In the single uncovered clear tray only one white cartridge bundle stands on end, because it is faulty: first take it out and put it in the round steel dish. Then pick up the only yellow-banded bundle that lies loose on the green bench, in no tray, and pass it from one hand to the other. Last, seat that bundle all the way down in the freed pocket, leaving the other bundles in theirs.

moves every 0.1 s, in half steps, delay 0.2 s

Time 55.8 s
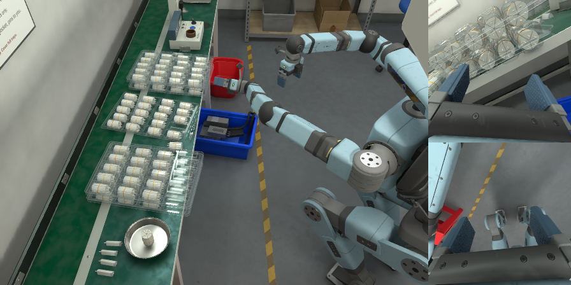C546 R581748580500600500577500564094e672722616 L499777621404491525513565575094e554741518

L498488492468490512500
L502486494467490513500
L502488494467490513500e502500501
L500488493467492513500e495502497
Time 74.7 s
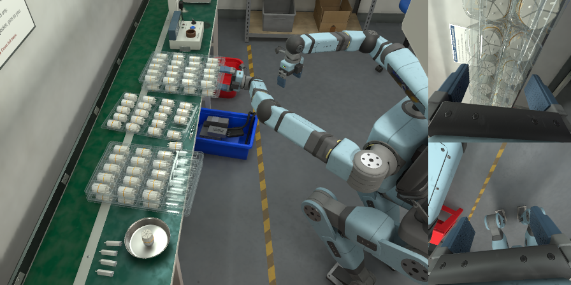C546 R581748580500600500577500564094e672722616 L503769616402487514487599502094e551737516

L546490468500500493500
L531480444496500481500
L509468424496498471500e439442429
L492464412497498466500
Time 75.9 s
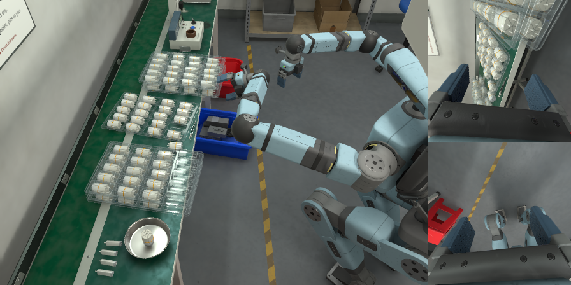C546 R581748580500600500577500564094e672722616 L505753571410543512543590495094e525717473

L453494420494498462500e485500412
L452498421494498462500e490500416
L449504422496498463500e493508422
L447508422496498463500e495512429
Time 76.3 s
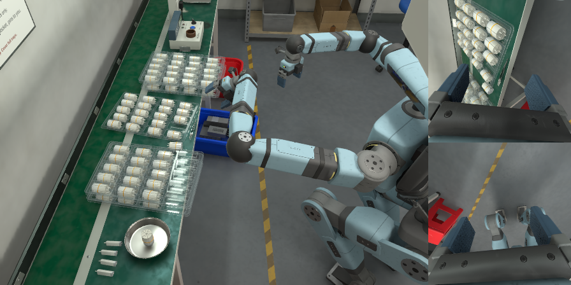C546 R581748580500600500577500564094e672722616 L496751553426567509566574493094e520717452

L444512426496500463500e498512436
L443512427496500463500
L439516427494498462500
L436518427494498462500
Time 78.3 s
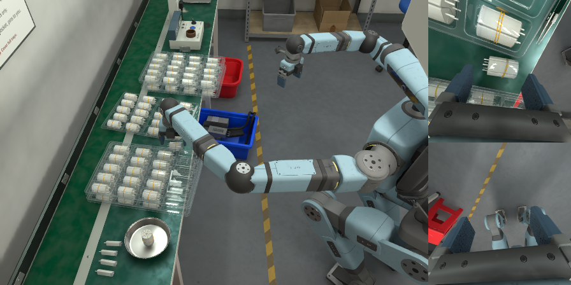C546 R581748580500600500577500564094e672722616 L456769506500600499600500491082e518727428

L501514498
hold
L500500500
hold
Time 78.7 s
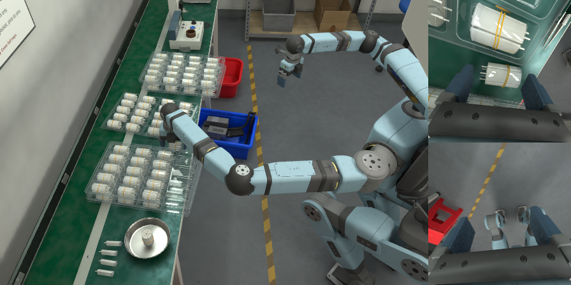C546 R581748580500600500577500564094e672722616 L456773505500600499600500491082e518729427

L500500500497500501460
R495500507503496507500 L500500500497500501460
R491498513508494513500 L499496502500500500460
R488496521511490520500 L500474500502500501460
R484496523515486525500 L502450504502498501460
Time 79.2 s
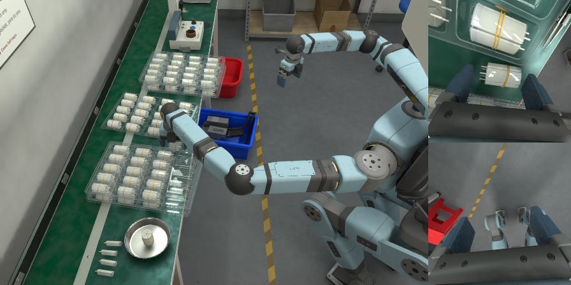C546 R581748581498600501576501565094e673722617 L456773506500600498600500491079e518729428

R483496525515486527500 L511436522503488502490
R482496526515486527500 L519436542507480505490
R482496526515486527500 L527452557510474507490e500478517
R482496526515486527500 L531468567513468509500e500482517
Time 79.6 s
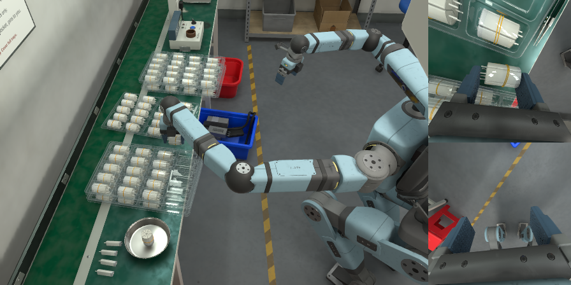C546 R578747586480597510569507572094e677722619 L457764508499600500600501495061e518726429

R482496526515486527500 L532476570512468511500
R483496525515486527500 L532480570512468511500
R483494525517486528500 L532478570513468509500
R483494525517486528500 L531478567513468509500
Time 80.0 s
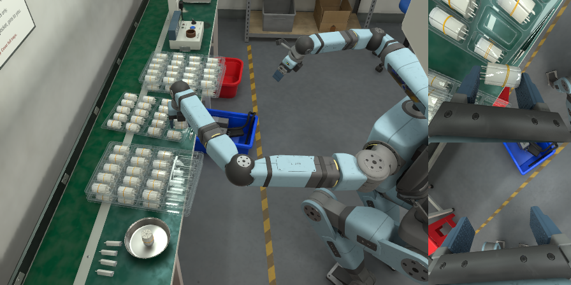C546 R573746591459589518559511580094e683723623 L463756522491599507598508518061e518723433

R481494524515486527500 L532480570513466509500e503486531
R483494525515486527500 L532480570515466510500e503482534
R483492525515484527500 L532480570512468511500
R483492525515486527500 L531482572512468511500
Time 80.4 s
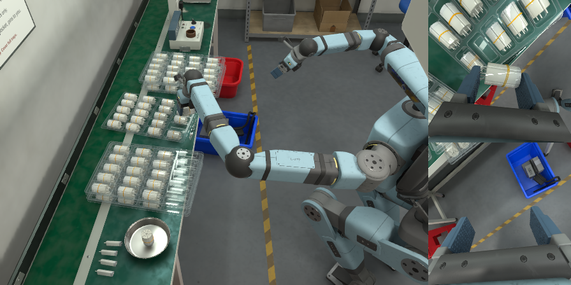C546 R569745597439576523547512587094e688726626 L470751537481597513589511544061e518721440

R483492525515486527500 L531486575513468509500
R484492523515486527500 L531486575513468509500
R484492523515486527500 L531488575512468511500e513484559
R484492523515486527500 L533490576512468511500
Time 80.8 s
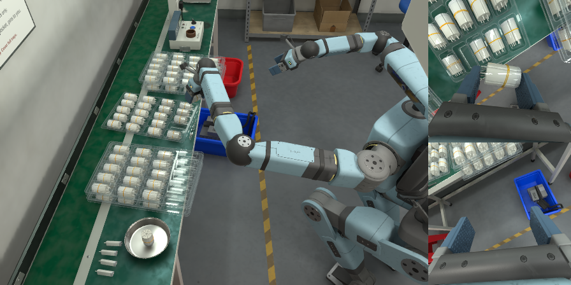C546 R566743602422559523534509593094e694731628 L477747553470594516574512566061e519718451

R487492523515486527500 L533490576512466511500
R488494518514486526500 L532492577512466511500
R490496515511490520500 L532494580515468510500
R492496512508494513500 L532494580515468510500e532486577
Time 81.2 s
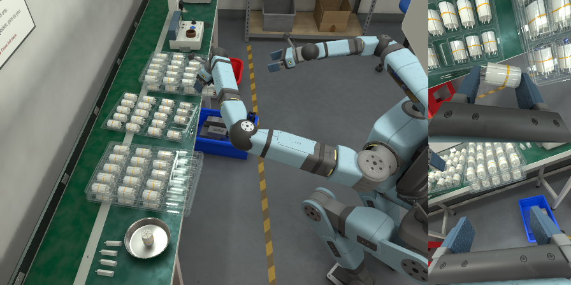C546 R562742607410539519522504597094e698737630 L485745570458590516554511583061e523715466

R495496507504496508500 L534494579512468511500
R501500503 L535496577512470511500
L528512562509474508500
L518526544508482506500
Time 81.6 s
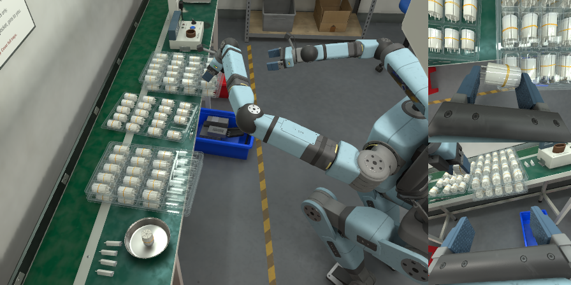C546 R560741610405527516516500599094e700741630 L492743588448585512531505595061e530713484

L509532523505492503500
L503530507
L500518500500500500500
hold
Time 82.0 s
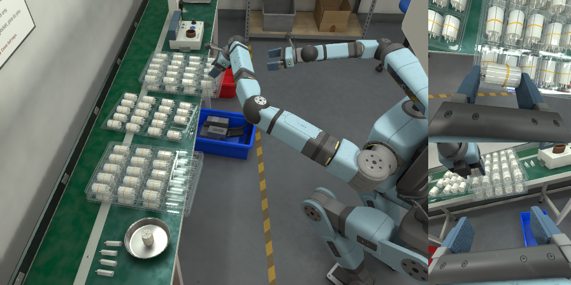C546 R560741610405527516516500599094e700742631 L496748598442581509517501599061e536716495

hold
L500500500
hold
hold
R500500500500500500488 L500500500500500500521
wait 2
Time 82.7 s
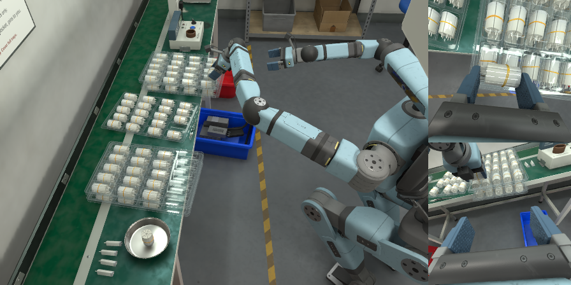C546 R560741610405527516516500599094e700741631 L496750598442581509517501599061e535717495

hold
hold
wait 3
L500486500
L500464500
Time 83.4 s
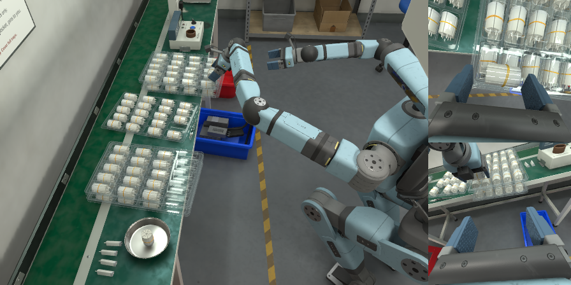C546 R560741610405527516516500599082e700741631 L496750598442581509517501599082e535717495

L502444497501506498500e503468492
L503438492502516497500
L503446488505524496500
L505468486506532495500
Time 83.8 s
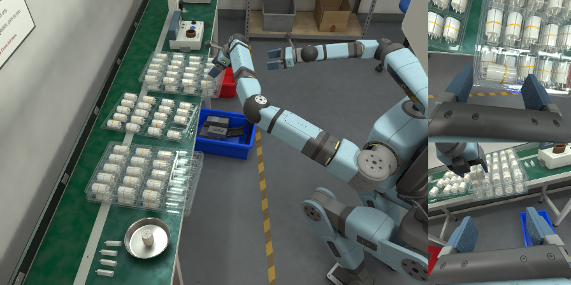C546 R560741610405527516516500599082e700742631 L496743598443582510518500598082e536713494

L504482483506534495500
L505486482506534495500
L507484483507536493500
L506486485507536493500
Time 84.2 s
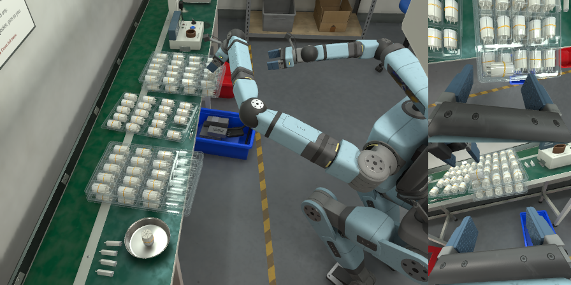C546 R560741610405527516516500599082e700742631 L497735595450583526540495592082e531711485

L504486483506534495500e482506459
L505484482505534493500e484506463
R487500498 L507484483506534492500e486508464
R461502493 L507486483507536493500e486514464
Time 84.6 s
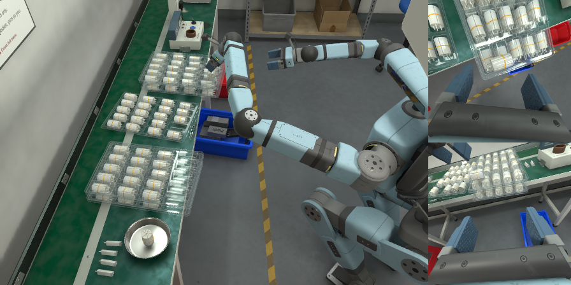C546 R560741610405527516516500599082e700742631 L499731591463583542563489577082e526713475

R435504485 L505488482506536495500
R413504479 L506486480506534495500
R399504477 L508484481507534493500
R395504477 L508484481507534493500
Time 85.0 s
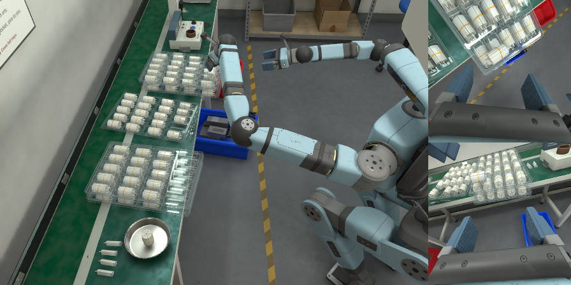C546 R552741608405527516516500599082e692741628 L500728587480582554580482557082e523716467

R395506477 L508486481505534493500
R395506477 L506484480505536493500
R397504478 L506484480507536493500
R398504479 L509486480507534493500
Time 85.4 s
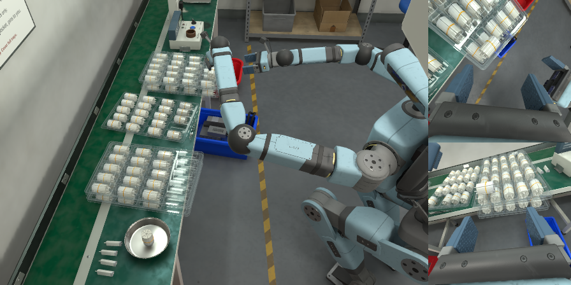C546 R529742603405527515516500599082e671739616 L502724583500580560591476533082e521720463

R411504481 L509484480506534495500e498506492
R435502485 L507484478506534495500e498504499
R461500493 L509484480505534493500e501506503
R484500499 L509486480505536493500e502508508
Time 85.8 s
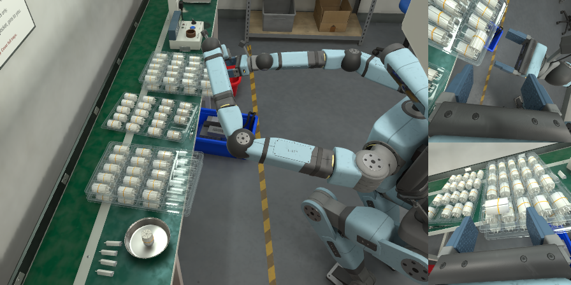C546 R507743598405527515516500599082e651736598 L504721579520576562595470506082e520723461

L507484478506536495500e502506508
L509482477507534493500e502506508
L509484477507534493500e501500513
R500502500 L507486478505536493500
